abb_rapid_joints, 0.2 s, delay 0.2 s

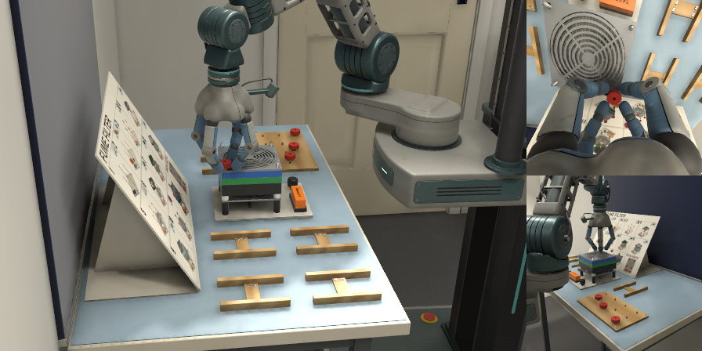R joints 41 -81 31 82 0 68 -19, 524 179 128, 0 0 -100, 51 86 0, 32, tips 0 -26 158, 25 0 157, 0 25 158, -25 0 158. Torso joints 548. Base. Camera 564 1417 696, -8 -90 -44, -100 9 1
MoveAbsJ [40.7,-81.1,30.7,81.5,0.0,67.8,-18.6], vmax, fine, tool0;
g_MoveTo 31.8;
Set_thumb [0.0,-25.5,157.8];
Set_index [24.8,0.0,157.3];
Set_middle [0.0,25.3,157.5];
Set_ring [-25.1,0.0,157.7];
Set_torso [548.3];
Set_base [0.0,0.0,0.0];

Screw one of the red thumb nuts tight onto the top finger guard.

MoveAbsJ [41.8,-82.7,31.4,80.5,1.1,68.0,-75.0], vmax, fine, tool0;
g_MoveTo 31.5;
Set_thumb [0.0,-25.5,157.9];
Set_index [24.9,0.0,157.3];
Set_middle [0.0,25.2,157.8];
Set_ring [-25.2,0.0,157.6];
